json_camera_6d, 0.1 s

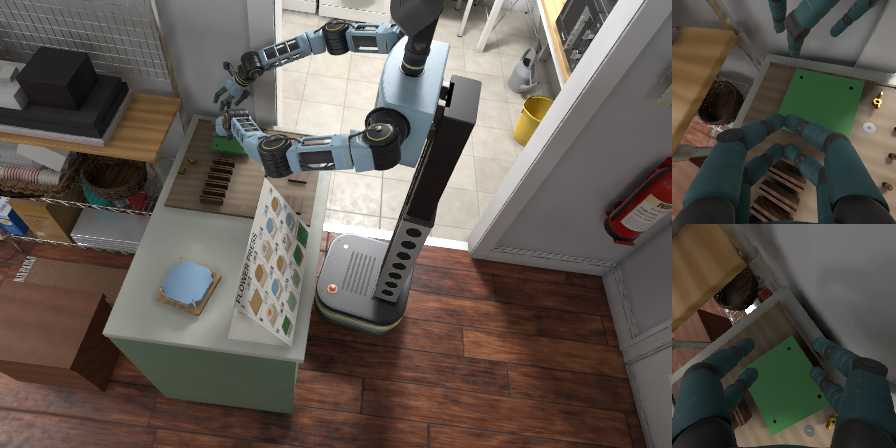R -412 -462 1678, -57 37 73, 58 -45 68, 60, tips 19 -38 131, 19 38 131, -19 38 131, -19 -38 131. L -406 -334 1593, -43 -3 90, 90 -4 43, 0, tips 18 7 130, 19 -6 131, -19 -6 130, -19 7 131. Base. Camera 2142, 9 -55 -83
{"right": {"position": [-0.412, -0.462, 1.678], "rotation": [-0.579, -0.814, -0.043, 0.578, -0.448, 0.682], "gripper": 0.060, "thumb": [0.019, -0.038, 0.131], "index": [0.019, 0.038, 0.131], "middle": [-0.019, 0.038, 0.131], "ring": [-0.019, -0.038, 0.131]}, "left": {"position": [-0.406, -0.334, 1.593], "rotation": [-0.021, -0.999, -0.041, 0.902, -0.037, 0.431], "gripper": 0.000, "thumb": [0.018, 0.007, 0.130], "index": [0.019, -0.006, 0.131], "middle": [-0.019, -0.006, 0.130], "ring": [-0.019, 0.007, 0.131]}, "base": [0.000, 0.000, 0.000]}

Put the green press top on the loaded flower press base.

{"right": {"position": [-0.420, -0.466, 1.682], "rotation": [-0.587, -0.805, -0.086, 0.544, -0.470, 0.695], "gripper": 0.060, "thumb": [0.019, -0.038, 0.131], "index": [0.019, 0.038, 0.131], "middle": [-0.019, 0.038, 0.131], "ring": [-0.019, -0.038, 0.131]}, "left": {"position": [-0.413, -0.338, 1.603], "rotation": [0.102, -0.994, -0.028, 0.891, 0.079, 0.448], "gripper": 0.000, "thumb": [0.018, 0.005, 0.129], "index": [0.019, -0.003, 0.128], "middle": [-0.019, -0.003, 0.129], "ring": [-0.019, 0.003, 0.129]}, "base": [0.000, 0.000, -0.001]}
